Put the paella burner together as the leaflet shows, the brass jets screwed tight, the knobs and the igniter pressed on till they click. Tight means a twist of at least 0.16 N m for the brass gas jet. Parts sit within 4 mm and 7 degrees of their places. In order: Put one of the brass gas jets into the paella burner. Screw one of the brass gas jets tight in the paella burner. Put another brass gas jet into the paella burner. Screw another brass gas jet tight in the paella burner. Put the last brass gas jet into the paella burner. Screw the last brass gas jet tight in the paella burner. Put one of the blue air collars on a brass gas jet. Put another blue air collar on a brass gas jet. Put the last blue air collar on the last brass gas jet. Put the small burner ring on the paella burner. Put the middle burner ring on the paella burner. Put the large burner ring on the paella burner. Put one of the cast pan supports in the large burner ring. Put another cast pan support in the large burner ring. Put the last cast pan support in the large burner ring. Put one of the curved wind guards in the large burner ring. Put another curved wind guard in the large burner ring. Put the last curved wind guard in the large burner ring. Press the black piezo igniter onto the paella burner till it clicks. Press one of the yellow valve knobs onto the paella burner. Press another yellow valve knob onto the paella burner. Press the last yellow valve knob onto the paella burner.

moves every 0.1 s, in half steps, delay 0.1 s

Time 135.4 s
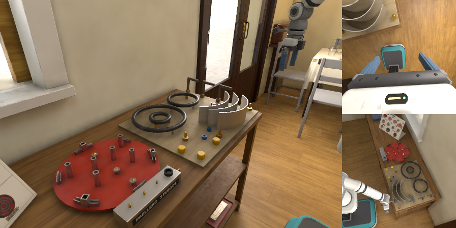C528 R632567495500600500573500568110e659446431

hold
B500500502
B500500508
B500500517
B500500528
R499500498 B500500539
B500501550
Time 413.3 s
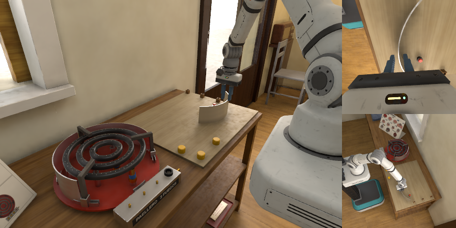C528 R567607495500600500421500562024e578474440

R502538499
R501530502
R500518500
hold
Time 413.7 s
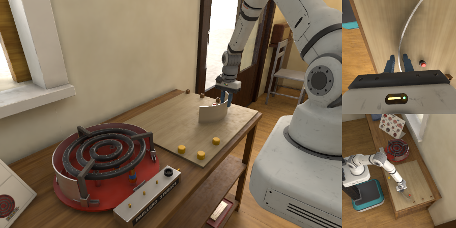C528 R567615495500600500421500562024e577479444

hold
R500498500500500500476
hold
hold
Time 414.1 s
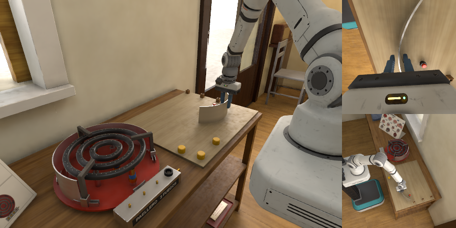C528 R567616495500600500421500562022e577480445

R500500500
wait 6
R500502500
hold
hold
R500484500
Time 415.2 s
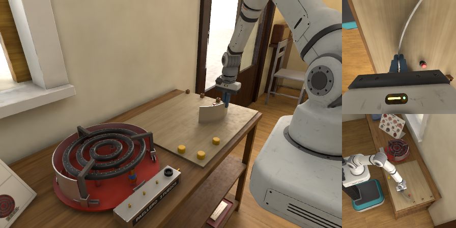C528 R567616495500600500422500562004e577480445

R500460500
R498428501
R499404498
R500390500
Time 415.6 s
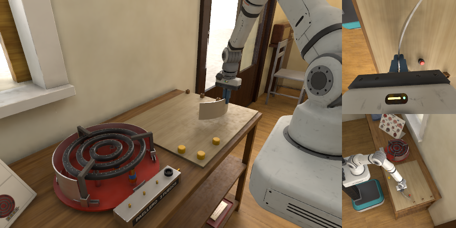C528 R567609495500600500421500562004e578475441

R499390498
R495408494
R488430484
R479452470
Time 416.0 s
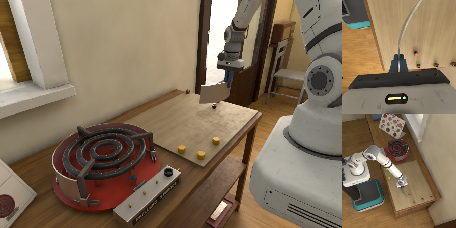C528 R567587494500600500422500562004e580463430

R468466458
R455482440
R442492422
R429498403
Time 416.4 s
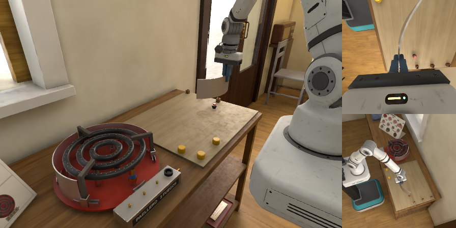C528 R560580486500600500422500562004e578457421

R420498390
R417498385
R417498385
R416500387501500502500
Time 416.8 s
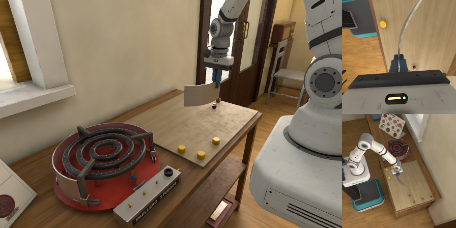C528 R545580464501600501422500562004e571451409

R415500385
R415500385
R415498385
R415498385
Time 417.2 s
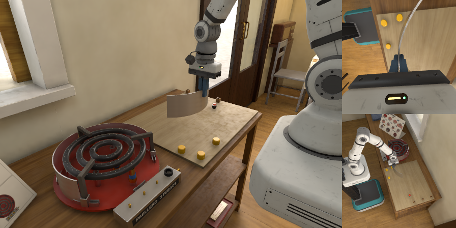C528 R527580440500600501422499562004e564448397

R415498385
R415498385
R415500385498502501500
R414500386
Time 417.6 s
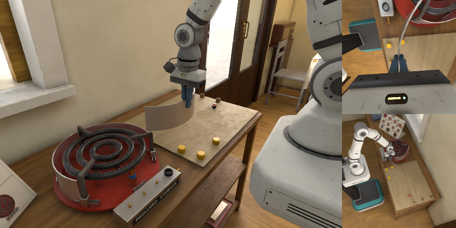C528 R510580416500600501422499562004e557447386

R414500386
R414498386
R417498389
R426500403499500503500
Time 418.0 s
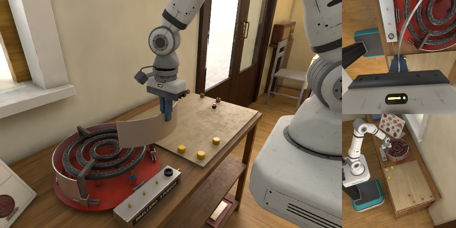C528 R493580393500600501422500563004e549449377

R438506419
R453516440
R466528457
R478548473
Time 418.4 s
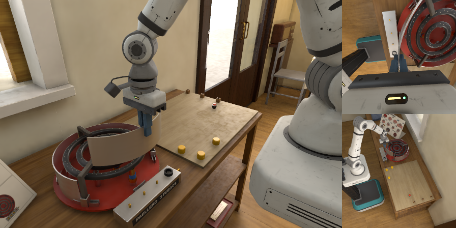C528 R480582375499600501422499563004e541453369

R487564486
R493580495
R497584499
R502570499
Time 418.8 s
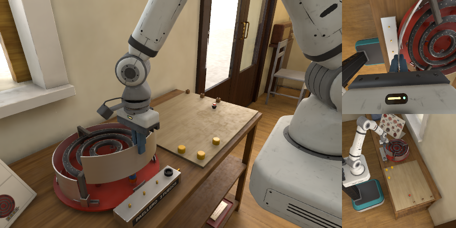C528 R477595371499600500422499563004e530460368

R503548501
R503524501
hold
R500498500
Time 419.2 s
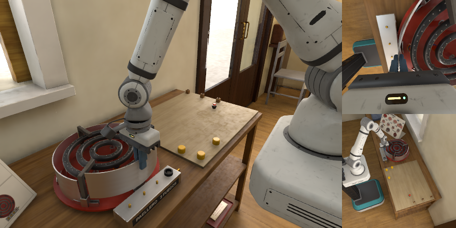C528 R477606371499600500422499563004e523467368

hold
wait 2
R498498501
R495498504
R492498506500498500500
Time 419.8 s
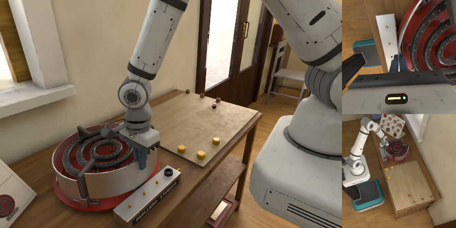C528 R477606371499600500422499563004e523467368

R493496508
R494498505
R495502504
R496508502
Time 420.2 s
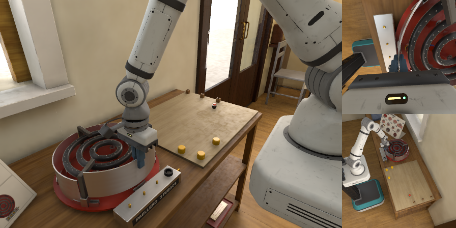C528 R476606373499600500422499562004e523467369

R498510501
R500510500
R500508500
R500508500
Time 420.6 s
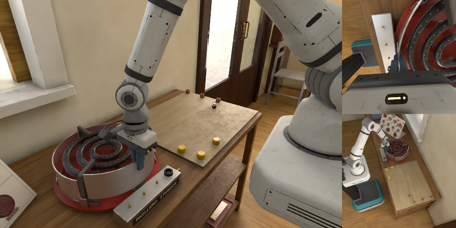C528 R475609373499600500422499562004e521469369

R500508500
R502510499
R502510499
R500510500
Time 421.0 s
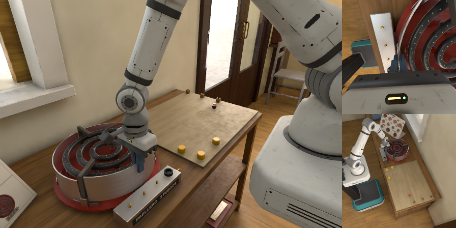C528 R475611373499600500422499562004e520470369

R500508500
R500508500
R500508500
R500510500
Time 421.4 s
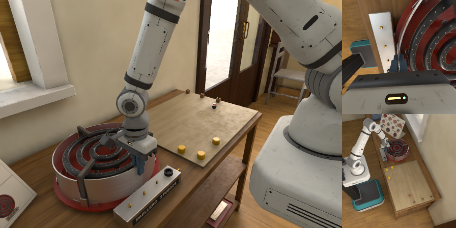C528 R475613373499600500422499562004e518472369

R500510500
R500508500
hold
hold
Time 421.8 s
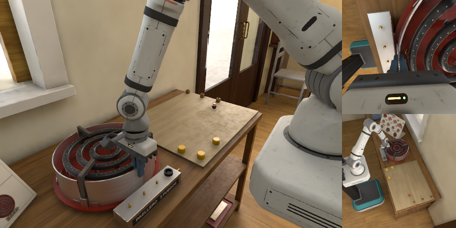C528 R475615373499600500422499562004e517473369

R500498500
hold
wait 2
R500500500500500500514
hold
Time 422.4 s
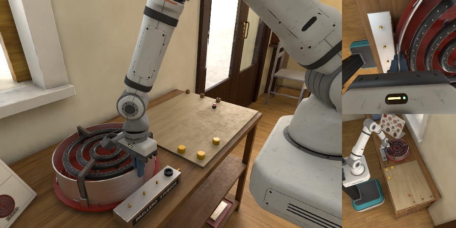C528 R475615373499600500422499562004e517473369

hold
hold
hold
hold
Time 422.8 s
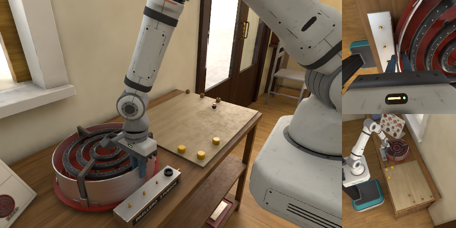C528 R475615373499600500422499562018e517473370

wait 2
R500478500
R501456502
R504436505
R508434512500502500523
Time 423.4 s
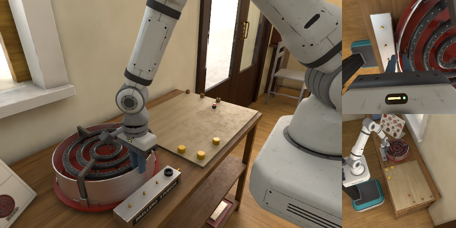C528 R475609373499600500422499562018e520470369

R515448526500504500500
R526470545500508500500
R542492573500512500500
R553504596500516500500
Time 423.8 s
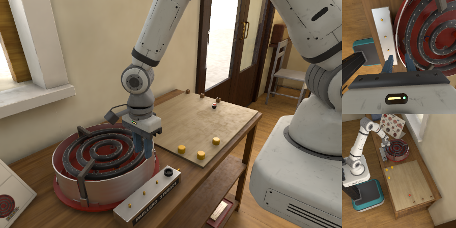C528 R479600380499600500424499565036e528463372

R563512612499518498500
R568512616499520498500
R568512618502520499500
R568512618502520499500
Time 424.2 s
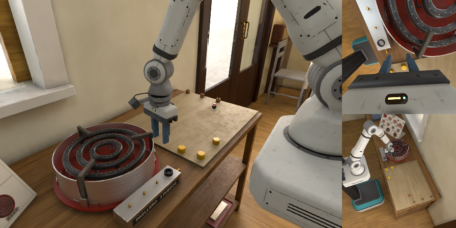C528 R492602403499600499434500575041e532461386

R568512618502520499500
R567512619502520499500
R567512621502520499500
R567512621500520500500
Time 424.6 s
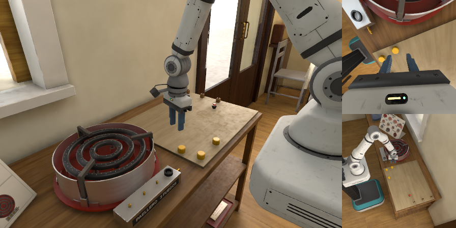C528 R506604428499600500445500583041e539462401

R567512621500518500500
R567512619502518499500
R567512619502520499500
R567512621502520499500
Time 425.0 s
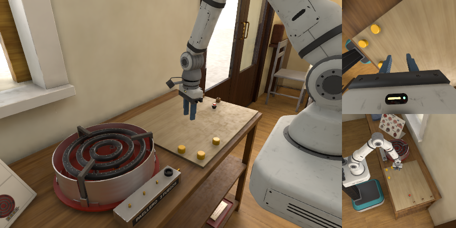C528 R520607452499600500457500590041e547466417

R567512621502520499500
R567512619502520499500
R567512619502520499500
R567512621502520499500
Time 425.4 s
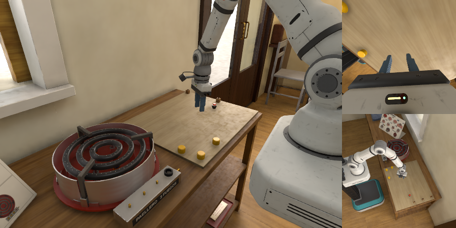C528 R533609477499600500470500596041e556472430

R567514621502520499500
R567512619502520499500
R567512619502518499500
R563512616500518500500
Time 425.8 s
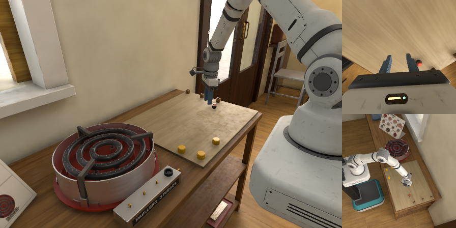C528 R547612502500600500484500599041e566482443

R554512598500516500500
R541512576502512499500
R526520545502508499500
R513526523
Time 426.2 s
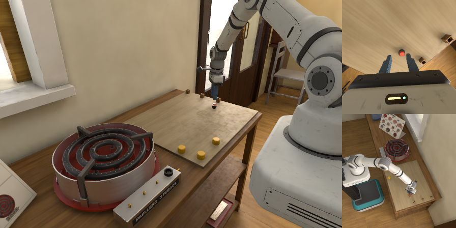C528 R558614521500600500494500600041e573493452

R503520507
hold
hold
R500498500
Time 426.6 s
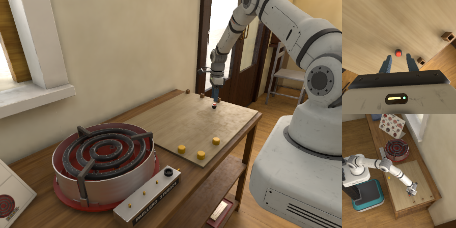C528 R559618522500600500495500600041e574498454

hold
hold
R502520499
R505542496
R505550496
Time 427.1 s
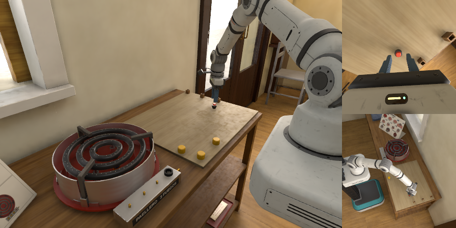C528 R559620522500600500495500600041e574498454

R504542498
R500524500
R500510500
hold
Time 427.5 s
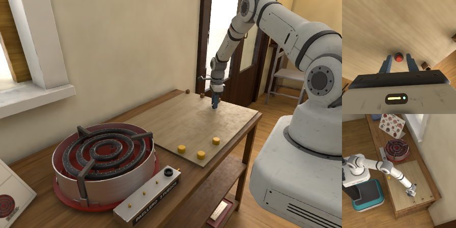C528 R559628522500600500495500600041e573504457

R500498500500500500460
hold
R500500500
hold
hold
